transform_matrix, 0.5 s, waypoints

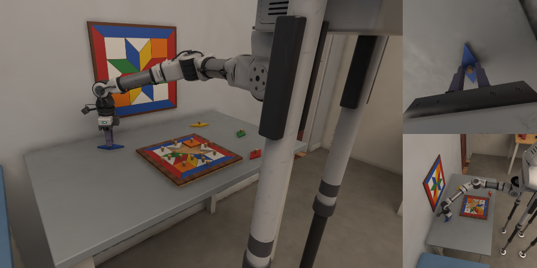R 853 200 28, 0 1 -100, 86 -50 0, 26. Base. Camera -80 493 449, 70 -60 -38, -64 -77 3
matrix: 0.502 0.865 0.002 0.853 0.865 -0.502 0.008 0.200 0.008 -0.002 -1.000 0.028; gripper: 0.026
base: 0.000 0.000 0.000

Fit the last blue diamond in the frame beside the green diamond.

matrix: 0.499 0.867 0.007 0.853 0.867 -0.499 0.011 0.201 0.013 0.000 -1.000 0.028; gripper: 0.000
